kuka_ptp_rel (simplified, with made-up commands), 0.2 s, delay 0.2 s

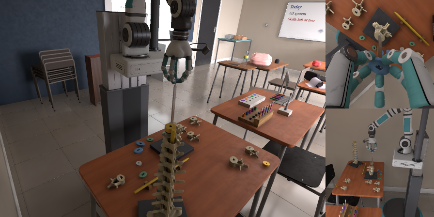R joints 2 -3 133 0 50 97, 415 -11 344, 0 0 -100, -16 -99 0, 35, tips 0 -26 146, 18 -6 144, 15 21 146, -15 20 145, -23 -7 146. Torso joints 764. Base. Camera 978 -493 574, -72 54 -44, 58 81 5

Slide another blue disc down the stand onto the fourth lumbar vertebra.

PTP_REL {A1 0.05, A2 1.47, A3 0.57, A4 0.01, A5 -2.04, A6 -0.06}
GRIP(20.5)
